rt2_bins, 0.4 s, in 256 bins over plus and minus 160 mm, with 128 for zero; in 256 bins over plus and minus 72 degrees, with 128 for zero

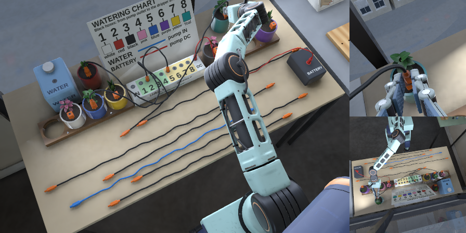R 786 -353 154, 71 -15 -69, -21 -98 0, 13. Base. Camera 47 268 1200, 36 -18 -92, -45 -89 -1

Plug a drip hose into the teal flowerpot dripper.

0 129 127 139 128 128 128 255 128 128 128
